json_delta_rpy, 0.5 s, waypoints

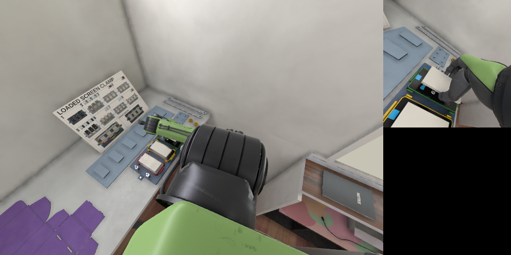R 372 -468 81, 0 1 -100, -15 -99 -1, 50, tips 15 14 124, 24 79 125, 6 79 125, -10 43 56. Base. Head -68 53. Camera 78 -70 759, 23 -56 -79, -93 -37 0

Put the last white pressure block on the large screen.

{"arm": {"position": {"x": 0.0, "y": 0.4, "z": -35.3}, "rotation": {"roll": -0.3, "pitch": 0.0, "yaw": 0.0}, "grip": 0.36, "thumb": {"thumb_x": 0.5, "thumb_y": 12.6, "thumb_z": -1.6}, "index": {"index_x": -0.8, "index_y": -5.1, "index_z": 0.0}, "middle": {"middle_x": -0.2, "middle_y": -6.2, "middle_z": -1.2}, "ring": {"ring_x": 0.0, "ring_y": 0.1, "ring_z": 0.0}}, "head": {"pan": 0.1, "tilt": 0.0}}
